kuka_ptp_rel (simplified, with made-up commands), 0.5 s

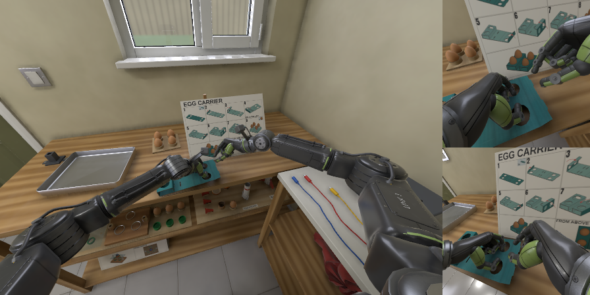R joints 72 52 -79 91 88 -32 49, 589 -145 84, -1 71 -71, 100 1 -1, 9, tips 15 30 124, 16 64 126, 6 43 74, -10 41 66, -21 39 59. L joints 67 14 -78 81 38 -54 85, 583 -89 15, 1 -50 -86, -100 -3 0, 9, tips 17 -29 107, 18 -64 108, 6 -43 66, -10 -40 59, -21 -40 54. Torso joints 337. Base. Camera 107 -26 519, 76 -22 -61, -28 -96 0

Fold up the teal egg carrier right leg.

R: PTP_REL {A1 -2.37, A2 -5.19, A3 -2.04, A4 -0.56, A5 -10.62, A6 3.18, A7 9.50}
R: GRIP(9.3)
L: PTP_REL {A1 -0.99, A2 10.49, A3 1.71, A4 6.15, A5 5.90, A6 3.13, A7 -7.57}
L: GRIP(0.0)
L: SET_middle({middle_x 0.0, middle_y -1.0, middle_z -1.4})
L: SET_ring({ring_x 0.1, ring_y -0.9, ring_z -1.2})
L: SET_little({little_x -0.6, little_y -1.3, little_z -2.4})
